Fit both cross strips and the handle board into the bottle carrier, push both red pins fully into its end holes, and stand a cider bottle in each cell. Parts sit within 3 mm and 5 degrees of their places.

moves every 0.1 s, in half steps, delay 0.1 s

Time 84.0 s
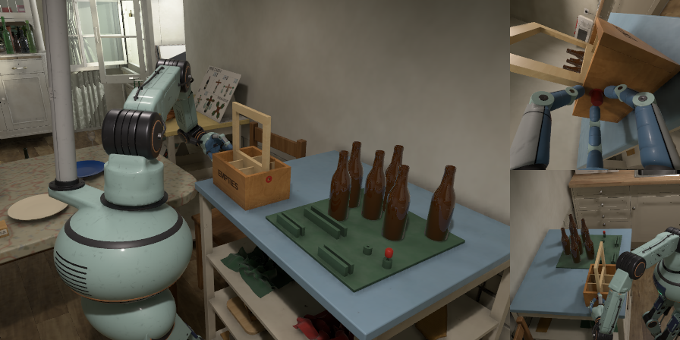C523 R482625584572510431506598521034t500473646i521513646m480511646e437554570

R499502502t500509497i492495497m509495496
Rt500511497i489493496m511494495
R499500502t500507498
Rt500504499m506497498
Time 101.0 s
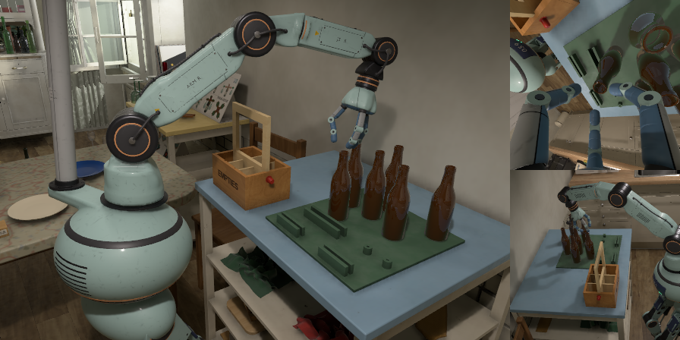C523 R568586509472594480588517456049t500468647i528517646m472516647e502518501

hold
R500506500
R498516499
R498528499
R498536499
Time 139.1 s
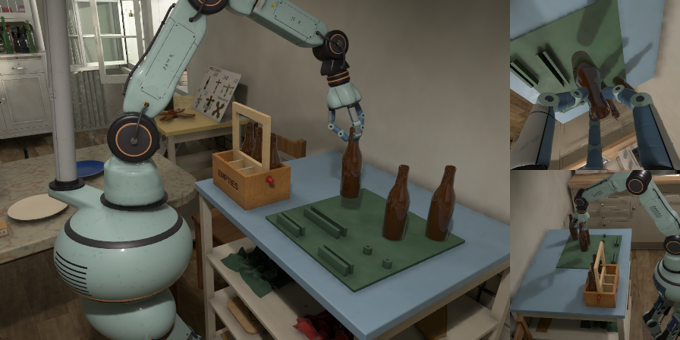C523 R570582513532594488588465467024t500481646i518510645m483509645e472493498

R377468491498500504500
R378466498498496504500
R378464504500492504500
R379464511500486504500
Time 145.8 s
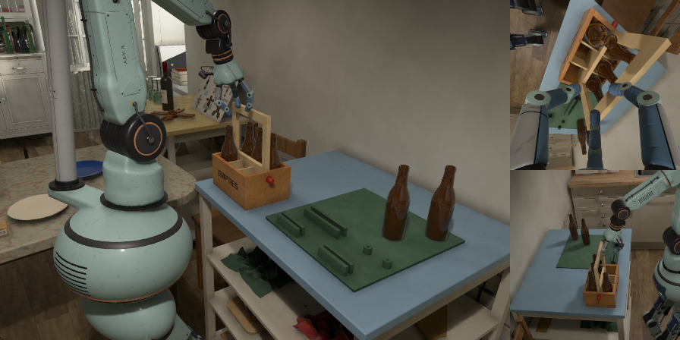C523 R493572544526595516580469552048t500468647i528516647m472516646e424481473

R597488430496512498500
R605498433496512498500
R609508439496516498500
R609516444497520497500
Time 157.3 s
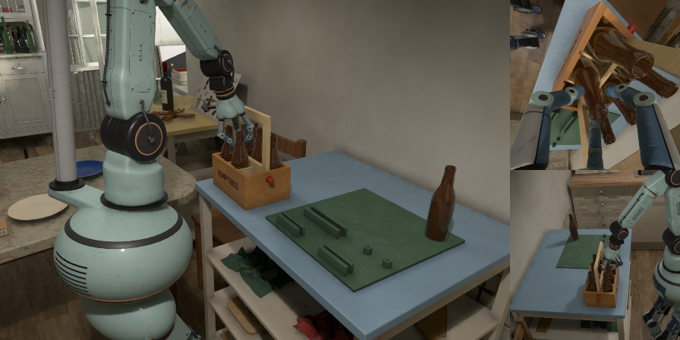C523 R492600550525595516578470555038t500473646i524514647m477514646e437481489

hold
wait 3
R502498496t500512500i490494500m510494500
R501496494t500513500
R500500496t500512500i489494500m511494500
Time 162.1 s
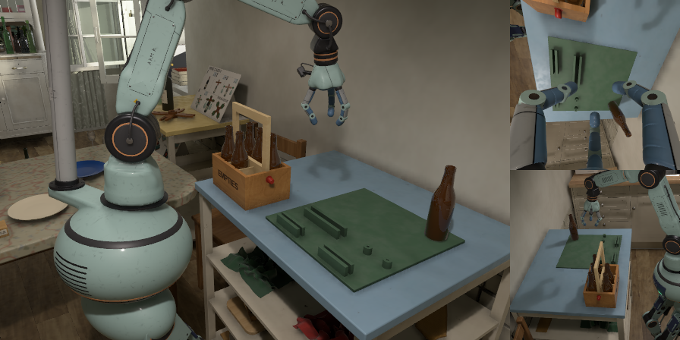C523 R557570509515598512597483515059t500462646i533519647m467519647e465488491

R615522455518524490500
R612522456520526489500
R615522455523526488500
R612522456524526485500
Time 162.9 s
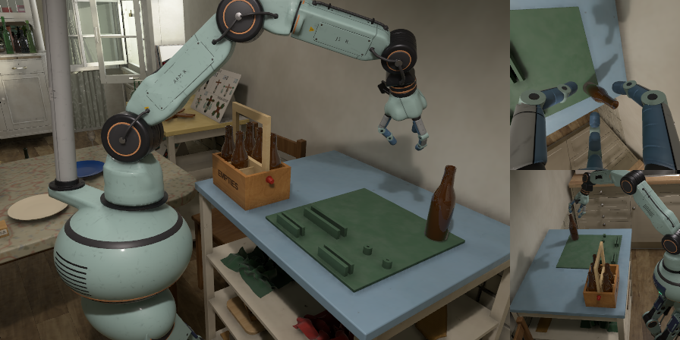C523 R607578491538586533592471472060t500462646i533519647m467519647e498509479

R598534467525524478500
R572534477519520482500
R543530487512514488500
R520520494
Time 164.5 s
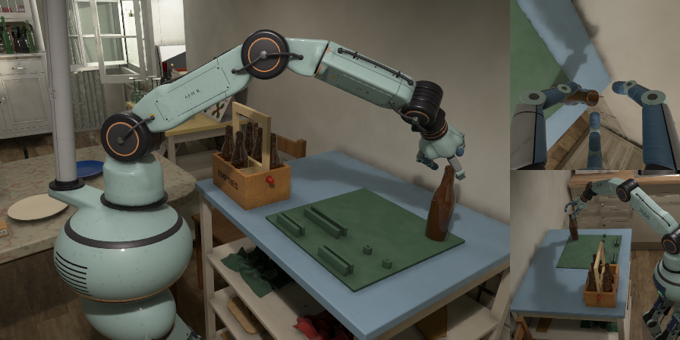C523 R630593483558571540579464449060t500462646i533519647m467519647e511526472

R500532500
R500526500
R500514500
R500506500
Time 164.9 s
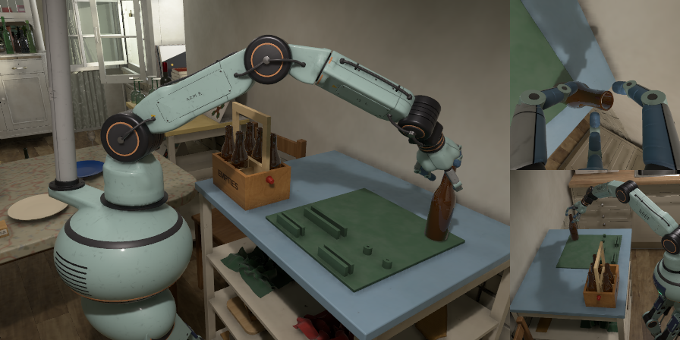C523 R630600483558571540579464449060t500462646i533519647m467519647e512529472

hold
hold
Rt500511500i490494500m511494500
hold
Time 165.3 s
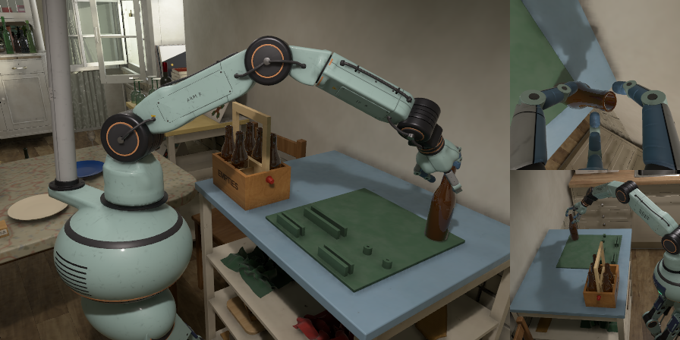C523 R630601483558571540579464449060t500462646i533519647m467519647e513529472

Rt500511500i489494500m511494500
Rt500511501i489494500m511494500
Rt500511501i489494500m511494500
Rt500504500i498499499m502499499
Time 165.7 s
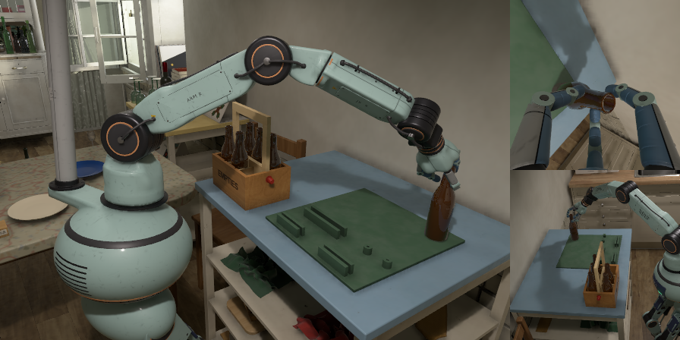C523 R630601483558571540579464449033t500476647i522512647m479512647e513529472

Rt500503497i492495495m507495495
Rt500508494i485491491m514491491
Rt500511493i483490490m517490490
Ri484492492m516491492
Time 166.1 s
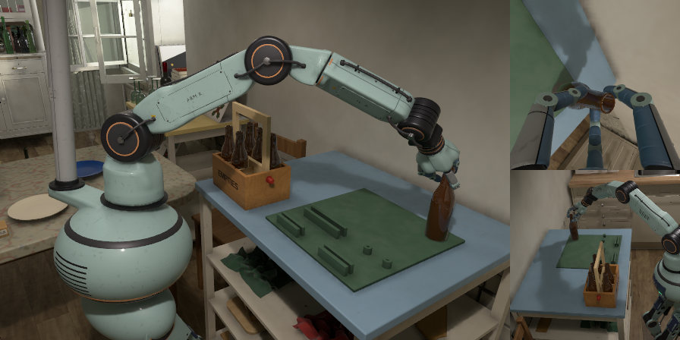C523 R630601483558571540579465449029t500477647i520511646m481511646e513529472

Ri485492493
hold
Rt500511496
hold
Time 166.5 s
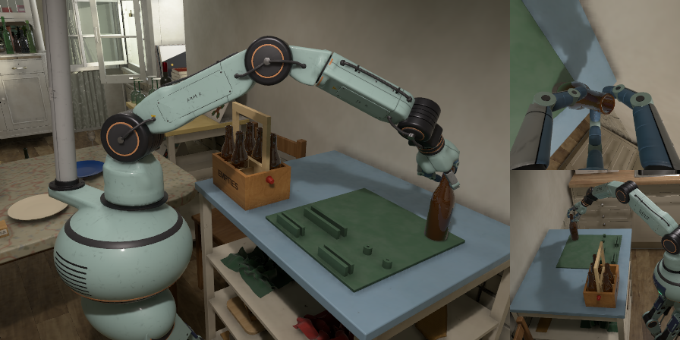C523 R630601483558571540579465449028t500477645i519510646m482511646e513529472

hold
R500494500
R499488502
R492478503
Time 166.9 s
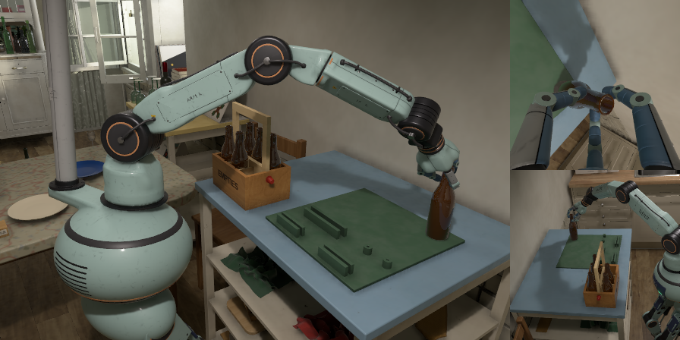C523 R630600483558571540579465449027t500477646i518510646m481511646e512529472

R480470506500498500500t500512495i489495494m515490492
R460462511499496502500
R442456516497494501500
R419458523497490503500
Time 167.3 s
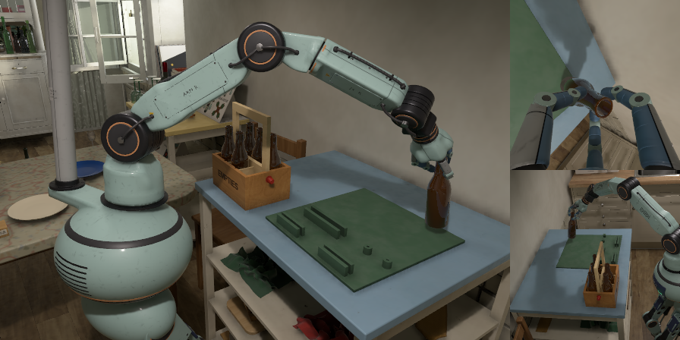C523 R624593485557571541580465451026t500477646i517509645m481510646e508522473

R402462528497488503500
R390466530497486503500
R381470530496484505500i490495496m515489492
R380474527496482505500
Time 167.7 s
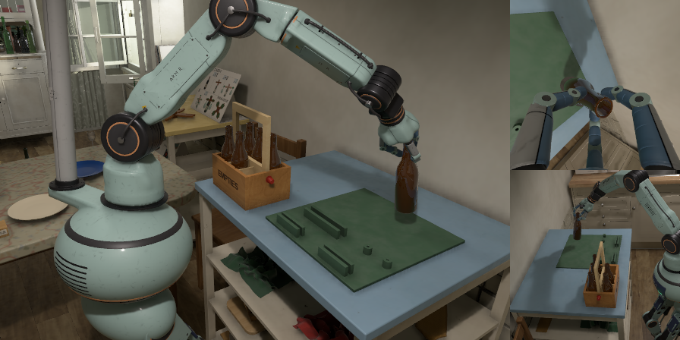C523 R601585491553573544584464459026t500477646i516509645m481510646e494505478

R381474525498480505500
R381476521498480505500
R379478520496478505500
R379480520498474505500
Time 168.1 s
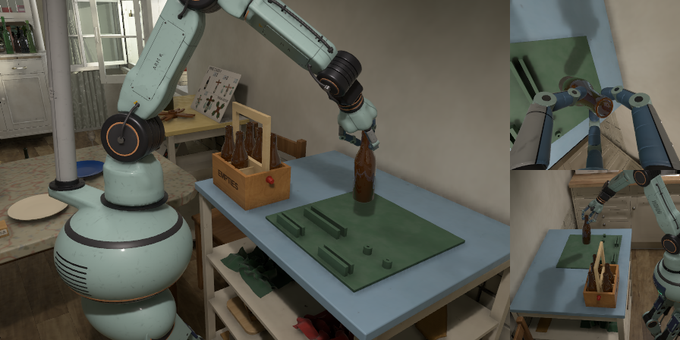C523 R575580496545575548589465472026t500477646i516510645m481510646e475492481

R379480520498470505500
R378482522496468505500
R380484523498466505500
R382482528498464505500i491494496m515488492
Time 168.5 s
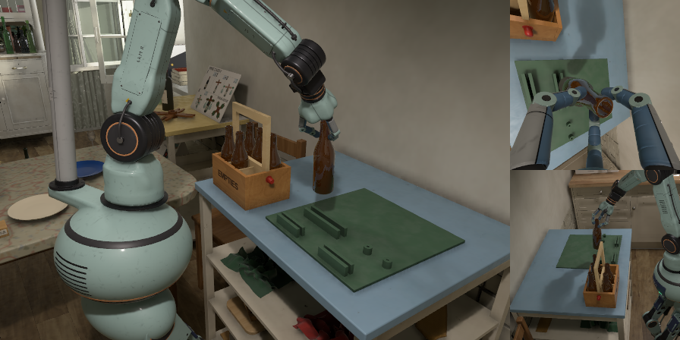C523 R548576501532577555594466493026t500477646i516509645m481510646e457485484

R385482536498462504500
R389482547497458503500
R396482556497456503500
R403480568498456504500
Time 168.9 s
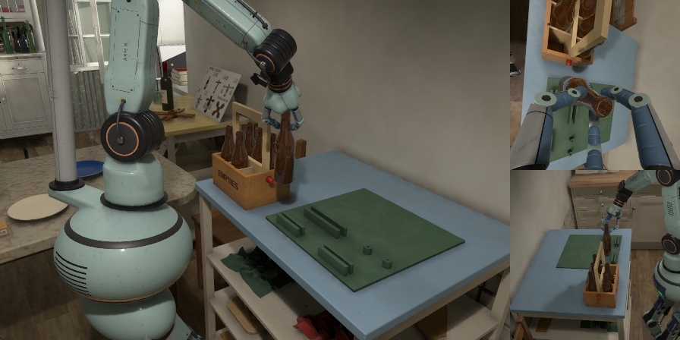C523 R523573510514579559592468521026t500477646i516509645m481509646e441481487

R416478574498456504500
R431482574498460504500
R449488569498466504500
R466496557499472502500
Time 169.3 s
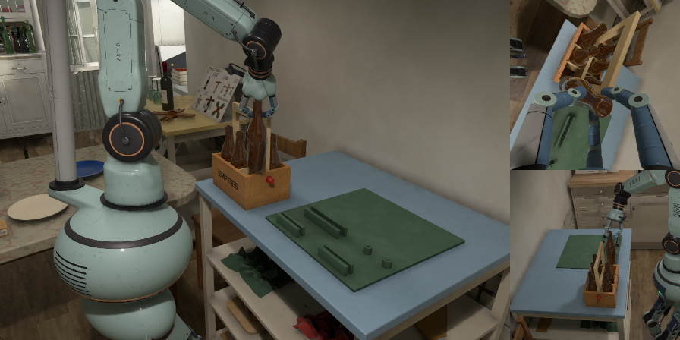C523 R505569526495581559582470548026t500477646i516509645m481509646e430481488

R479502541499480502500t499513494i492494496m515488491
R489508524
R497510507502496501500
R499508502
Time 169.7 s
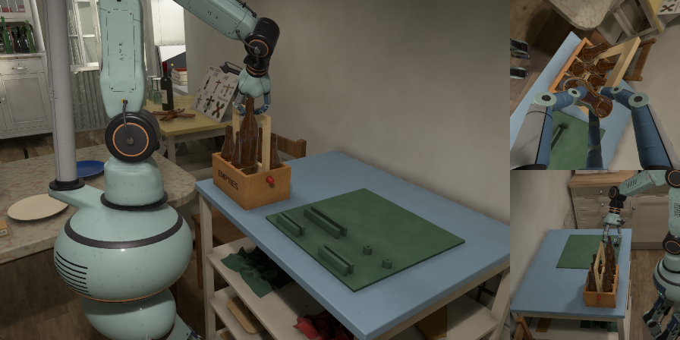C523 R500570534488581557576471558026t500477646i516509645m481509646e431481487

R500506500
R500504500t499513494i493495496
hold
hold
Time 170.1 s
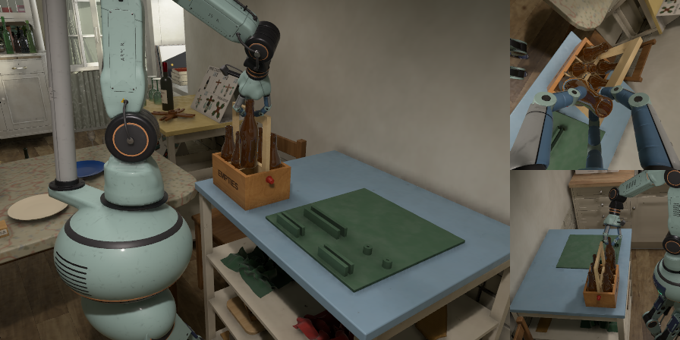C523 R500571534487581558576470558026t500477646i517509645m481509646e432481487

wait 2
R500500500498500499500t499513494i494495497m516488490
R502502501
R501504503496500498500
R503506503495500498500
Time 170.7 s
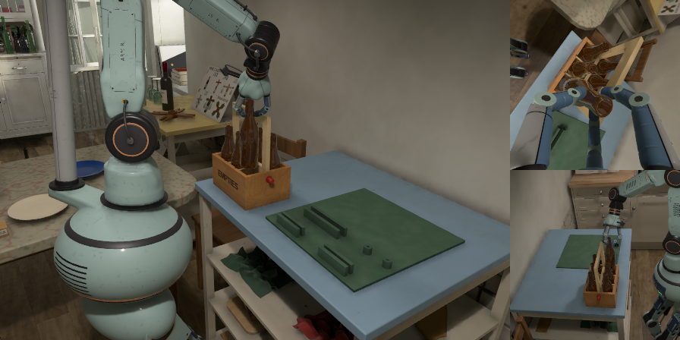C523 R501572534488581557576471558026t500477646i517509645m481509646e432481487

R504506506495500498500
R502508505
R502510501498500499500
R500510500
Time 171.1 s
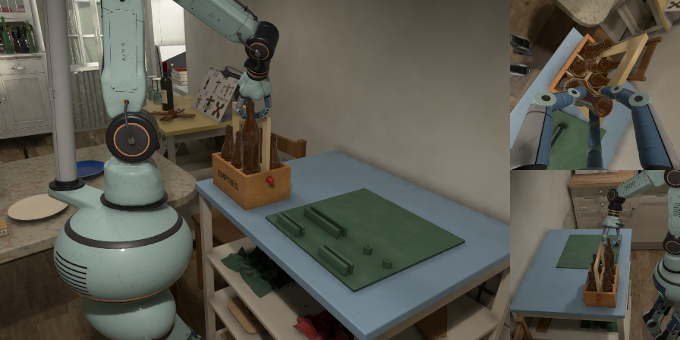C523 R501574535489583554575472559026t500477646i517508645m481510646e433481487

R500510500498500499500
R500510500t499513494i494496497m515487491
R500510500
R500510500
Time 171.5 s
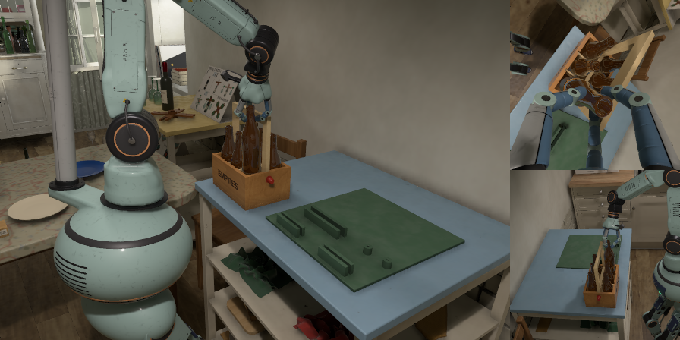C523 R501576535489584553575472560026t500477646i517508645m481509646e434481487

R500510500
R500510500
R500508500
R500506500
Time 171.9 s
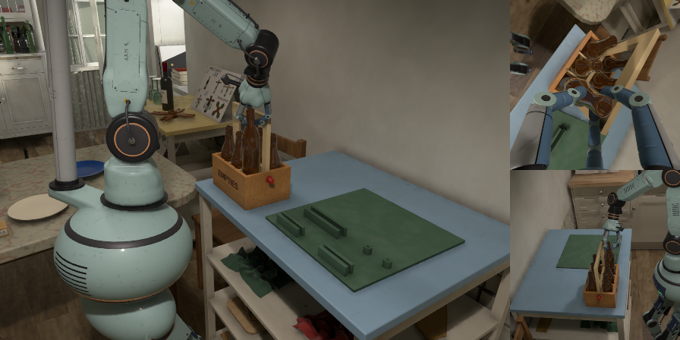C523 R501579535489584553575472560026t500477646i518509645m481509646e435481488

Rt499513494i494497498m514486491
hold
hold
hold
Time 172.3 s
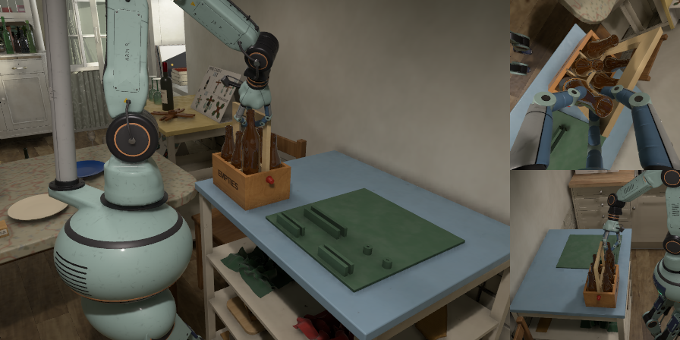C523 R501580535489584553575472560026t500477646i517509646m481509646e436481488

R500506500
R500516500
R500530500
R501542498
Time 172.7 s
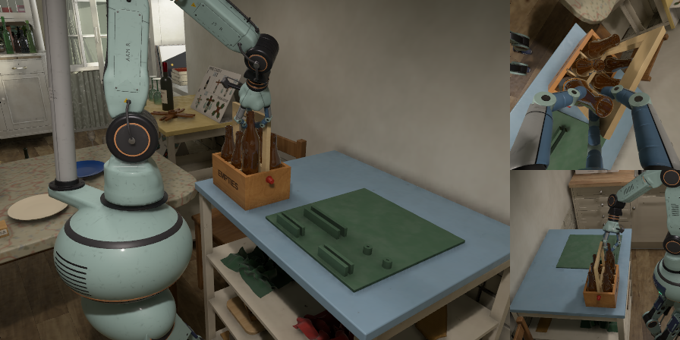C523 R501581535489584553575472560026t500477646i517509646m481509646e437481488

R501554498
R500558500
R500552500
R500544500
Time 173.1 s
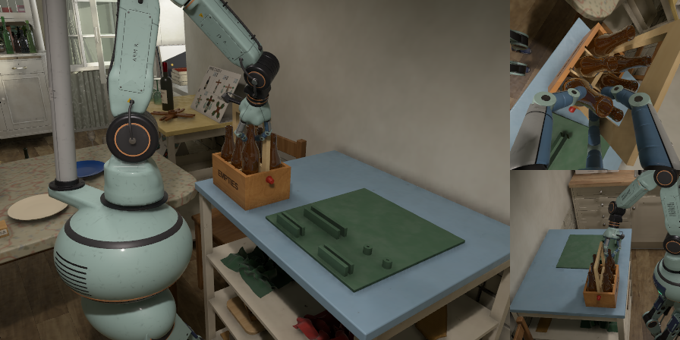C523 R501593535489584553575472560026t500477646i517509646m481509646e445482490

R500530500
R498520499
R499512497
R500506500t499510496i496497498m511490494
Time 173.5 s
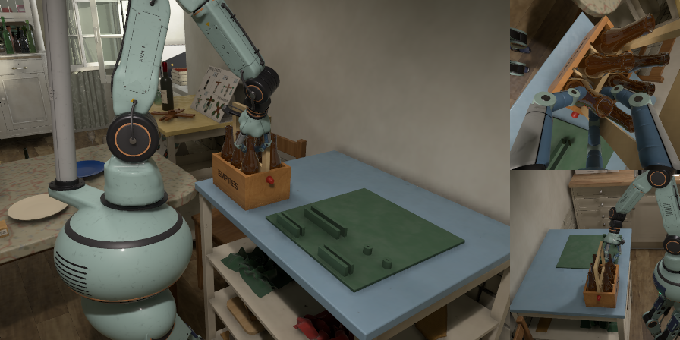C523 R501600535489584553575472560026t500477646i517509646m481509646e451484492

R500502500t500503499i499499500m504496499
Rt500499500i501501500m499500500
Rt500497500i503502500m497501500
Rt500495500i504503500m496502500
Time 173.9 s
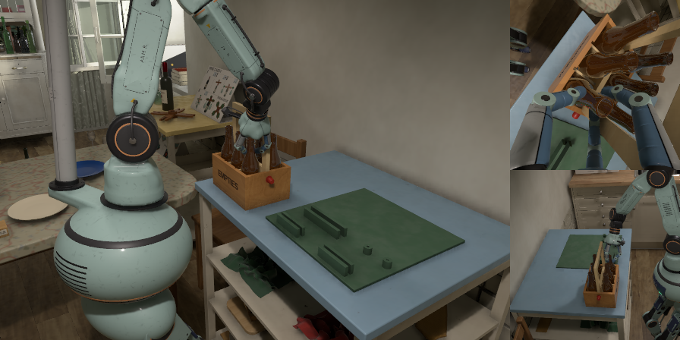C523 R501601535489584553575472560028t500476646i518509646m480510647e452484492

Rt500492500i508505500m492505500
Rm492506500
Rt500498501i505504501m493506500
Rm493507500
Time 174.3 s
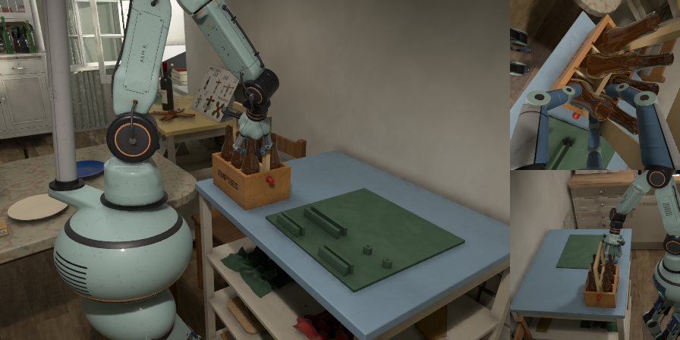C523 R501601535489584553575472560042t500468646i525513646m475512646e451484492

hold
Rm494507501
hold
Rm495508502
Rt500507500i494496500m501503502
R505498498t500513500i489493500m508498502
R505496494t500513500i489493500m510496501
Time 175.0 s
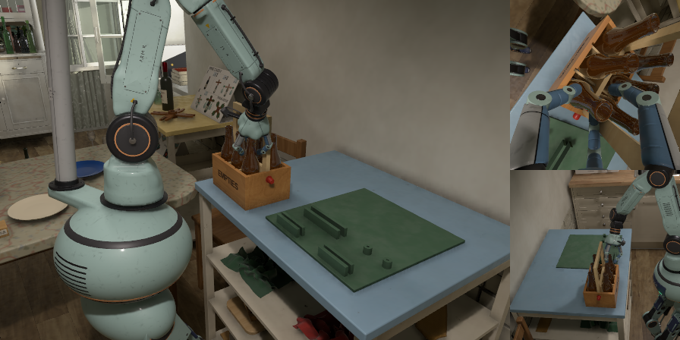C523 R501601535489584553575472559044t500470647i526515647m473514646e451484492

R502498495i490494500m512495500
R499502497t500498499i494497499m501499499
R500504500t500505497i495498497m506496496
R502506501t500510496i492496495m509494495
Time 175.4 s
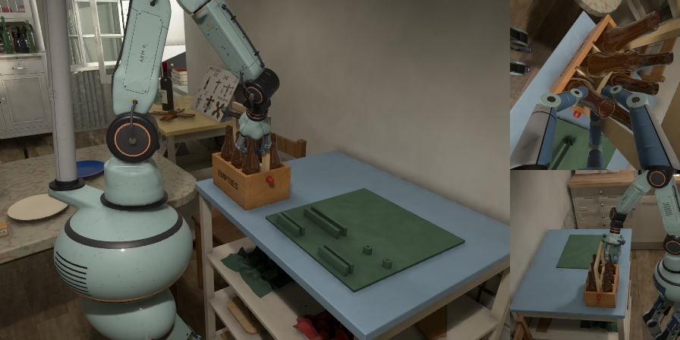C523 R501601534489584553575472560028t500479648i517509648m479513649e451484492

R504506502499500502500t500513495i488494493m513491494
R505504502498502504500
R505504502499504502500t500510496
R504504502500506500500
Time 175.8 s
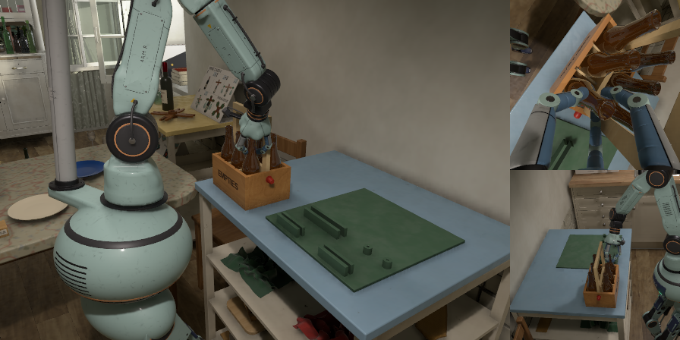C523 R502601534488584553576473559025t500481647i516509647m480513647e452484492

R502504501502512501500
R502504501502516501500
R502504501502514501500m511489495
R500504500500510500500t500508497i491495496m508492496
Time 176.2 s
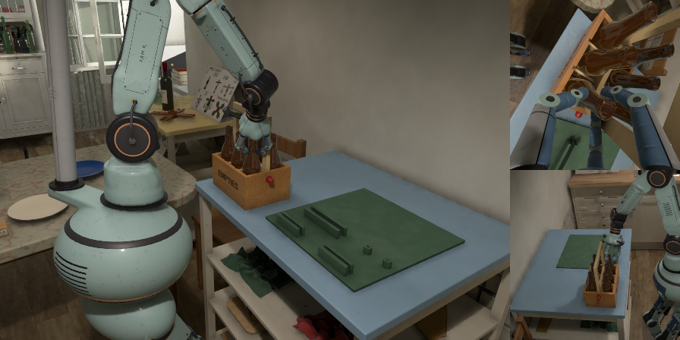C523 R502602534493584554581473553025t500481647i516509647m480514647e451484492

R497504501499506497500t500503499i497498499m503497499
R494504504500502496500t500499500i501501500m499501500
R495502502t500497500i503501500m497501500
R499498502t500495500i504502500m496502500
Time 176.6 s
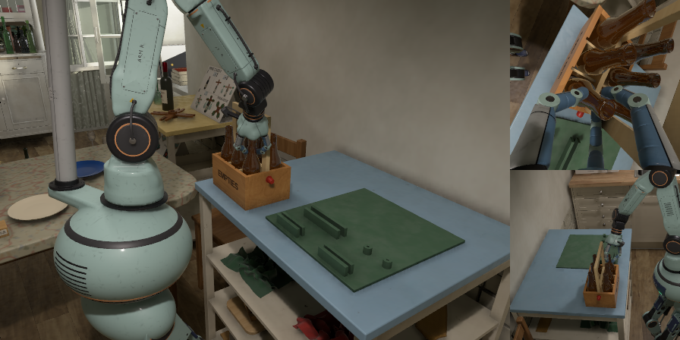C523 R502602535496584554582472549027t500480647i518510647m480515647e449483491

Rt500488500i511506500m490504500
R500498500i509505500m493502500
Rt500494500i506504500m497500500
hold
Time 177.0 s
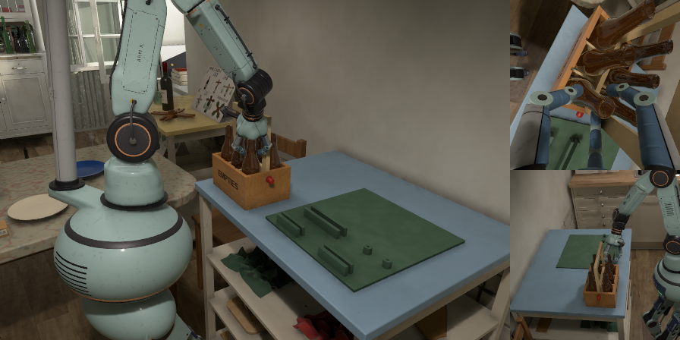C523 R502601535497584554582472549046t500469647i526514647m472517647e448483491

R500498500
R500490500500492500500
R498480499500484500500
R496464498500484500500
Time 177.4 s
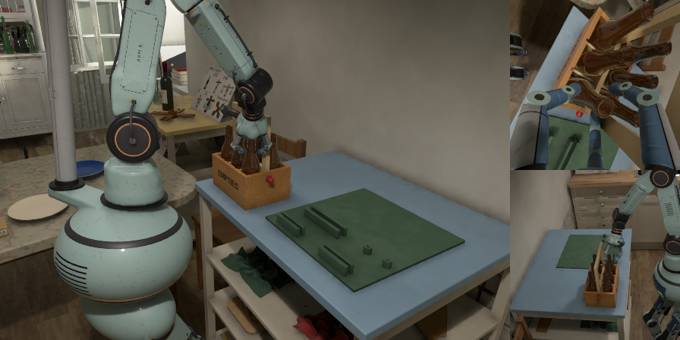C523 R501600535495584554581471551048t500468647i528516647m472516647e448483491

R494448493500484500500t500495500i504503500m495502500
R488440477t500489500i509505500m490505500
R483440460500496500500
R475454434
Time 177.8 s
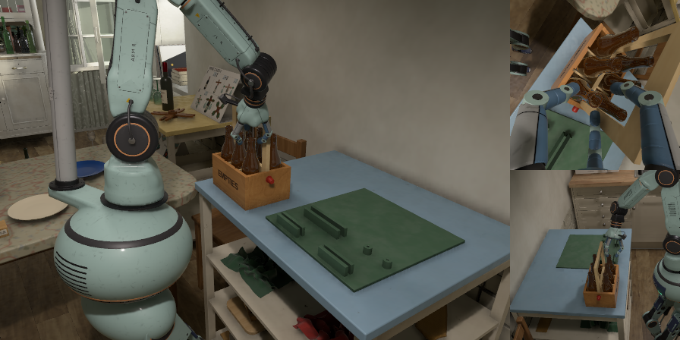C523 R500590532490584554575471559057t500463647i531518647m468518647e440482489

R471470419
R476486428
R485498451
R493502477
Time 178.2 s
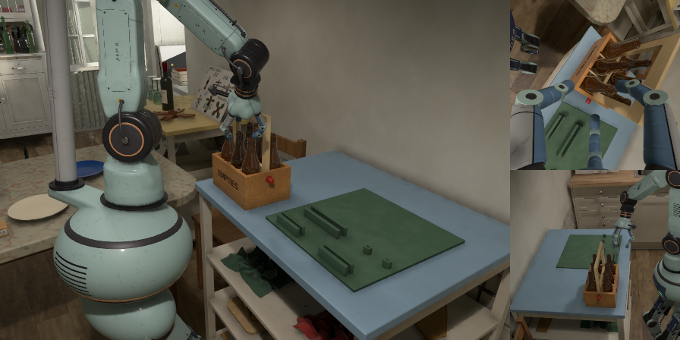C523 R494582517490584554575471559069t500457647i537521647m463521647e429481488

hold
hold
hold
hold
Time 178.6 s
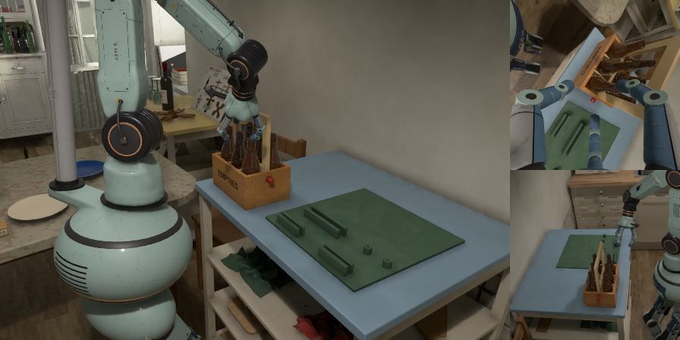C523 R493582514490584553575471560069t500457647i537521647m463521647e429481488

hold
hold
hold
hold
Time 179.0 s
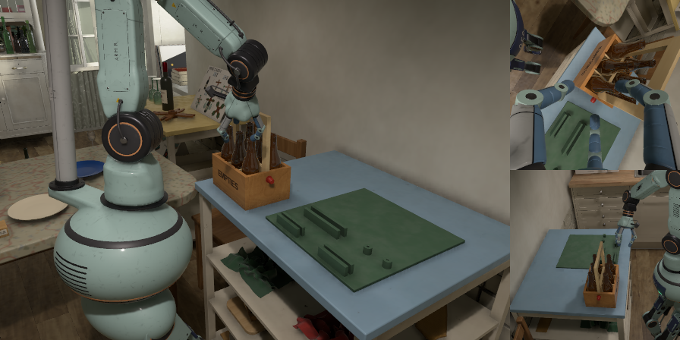C523 R493582514489584553575472560069t500457647i537521647m463521647e429481488

hold
hold
hold
hold
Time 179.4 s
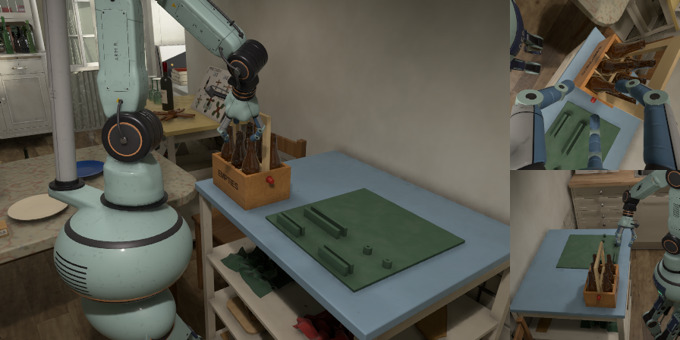C523 R493582514489584553575472560069t500457647i537521647m463521647e429481488

done
